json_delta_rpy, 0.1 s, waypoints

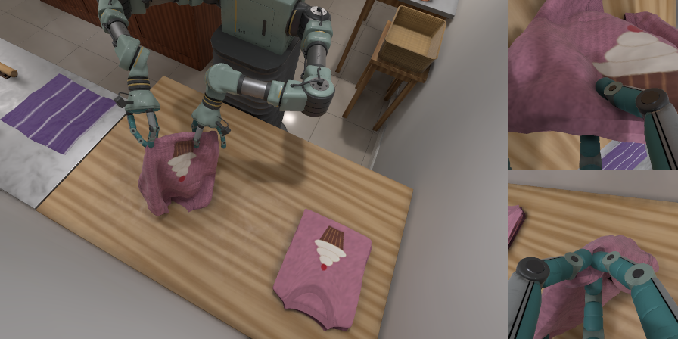R 699 -39 310, 64 48 -60, -2 -77 -64, 4, tips 0 -10 146, 3 4 148, -13 8 145. L 582 46 219, 49 -12 -87, 87 17 47, 59, tips 0 11 148, 79 -46 142, -5 -8 147. Base. Camera 963 391 1003, -43 -15 -89, -45 89 7

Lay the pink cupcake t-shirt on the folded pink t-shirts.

{"right": {"position": {"x": -15.1, "y": -19.4, "z": -22.4}, "rotation": {"roll": 0.6, "pitch": -3.9, "yaw": -0.1}, "grip": 0.16, "thumb": {"thumb_x": 0.0, "thumb_y": 22.9, "thumb_z": -14.7}, "index": {"index_x": -29.7, "index_y": -18.8, "index_z": -27.4}, "middle": {"middle_x": 25.8, "middle_y": -15.4, "middle_z": -19.3}}, "left": {"position": {"x": -17.0, "y": -21.4, "z": -23.4}, "rotation": {"roll": -2.2, "pitch": -0.4, "yaw": 1.2}, "grip": 0.32, "thumb": {"thumb_x": 0.0, "thumb_y": -5.1, "thumb_z": -2.1}, "index": {"index_x": 0.0, "index_y": 0.3, "index_z": 0.4}, "middle": {"middle_x": 0.4, "middle_y": 4.6, "middle_z": -1.0}}, "base": {"forward": -0.3, "left": -0.2, "turn_left": 0.0}}
